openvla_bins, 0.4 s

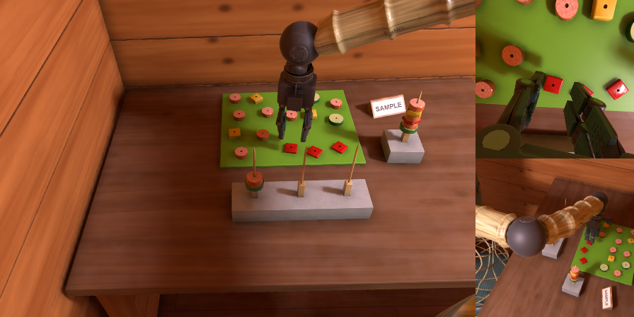R 136 -73 967, 4 69 72, 98 13 -18, 41. Base. Camera 725, -4 -69 -72

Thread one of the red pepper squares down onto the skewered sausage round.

127 140 137 128 127 127 93 128 128 128
